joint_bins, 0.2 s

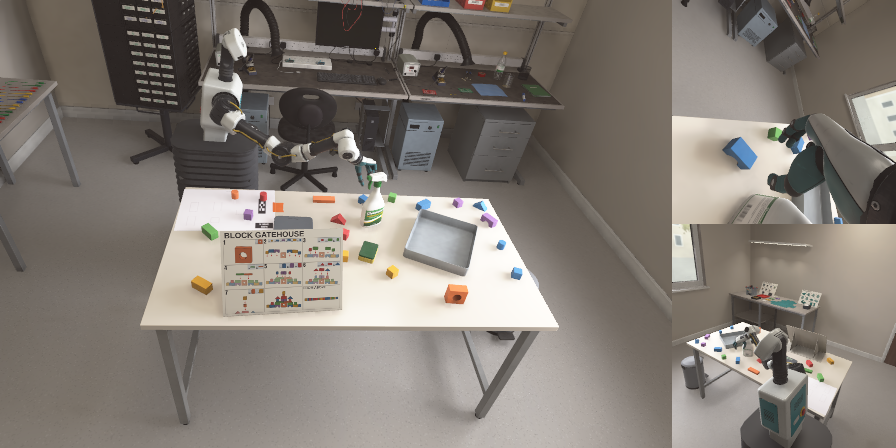R joints 70 25 59 40 -87 -63, 705 -403 151, 29 -19 -94, 65 76 5, 49, tips 15 14 125, 24 78 125, 6 79 125, -10 40 66, -21 39 59. Torso joints 230. Base. Camera 347 -2055 1256, 11 76 -63, 99 -7 10

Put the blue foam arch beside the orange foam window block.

131 119 104 113 143 137 130 128 128 127 128 128 128 128 128 128 128 128 128 128 128 128 128 128 128 128
